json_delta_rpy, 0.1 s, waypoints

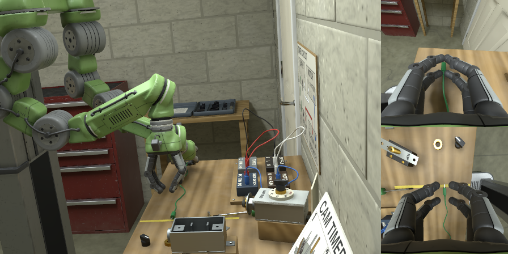R 405 -228 103, 0 -17 -99, -100 1 0, 16, tips 18 -16 146, 18 16 147, -18 16 146, -18 -17 147. L 399 170 43, 0 83 -55, 100 1 2, 0, tips 18 5 147, 18 -7 147, -18 -11 147, -18 7 147. Base. Camera 649 -1298 544, -15 96 -25, 99 12 -10

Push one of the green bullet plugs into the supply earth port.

{"right": {"position": {"x": -0.8, "y": 1.0, "z": -0.4}, "rotation": {"roll": 0.2, "pitch": 0.2, "yaw": -0.2}, "thumb": {"thumb_x": 0.0, "thumb_y": -0.1, "thumb_z": 0.0}, "index": {"index_x": 0.0, "index_y": 0.1, "index_z": 0.0}, "middle": {"middle_x": 0.0, "middle_y": 1.0, "middle_z": 0.7}, "ring": {"ring_x": 0.0, "ring_y": 0.1, "ring_z": 0.0}}, "left": {"position": {"x": -1.0, "y": -4.4, "z": 9.7}, "rotation": {"roll": -12.8, "pitch": -1.0, "yaw": 2.0}, "thumb": {"thumb_x": 0.0, "thumb_y": -12.3, "thumb_z": -5.2}, "index": {"index_x": 0.0, "index_y": 17.1, "index_z": -8.1}, "middle": {"middle_x": 0.0, "middle_y": 15.3, "middle_z": -7.3}, "ring": {"ring_x": 0.0, "ring_y": -15.2, "ring_z": -7.1}}, "base": {"forward": 0.2, "left": 0.5, "turn_left": 0.0}}
